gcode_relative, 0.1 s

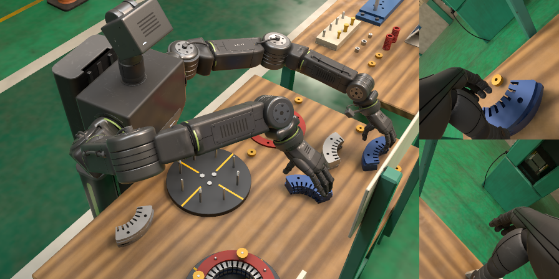R 562 -57 339, 0 0 -100, 100 0 0, 81, tips 13 -10 103, 18 89 104, 3 90 105, -11 90 102, -24 88 86. L 663 413 69, 1 0 -100, -99 13 -1, 58, tips 12 -4 105, 18 -75 105, 3 -75 105, -10 -75 102, -23 -77 91. Base. Camera 692 -748 1172, -33 60 -72, 88 48 -1

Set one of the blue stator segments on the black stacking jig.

T1 G91 G1 X1.3 Y-0.3 Z-0.6
T2 G91 G1 X1.0 Y-0.2 Z-0.6 A0.0 B0.0 C0.0 S58.4
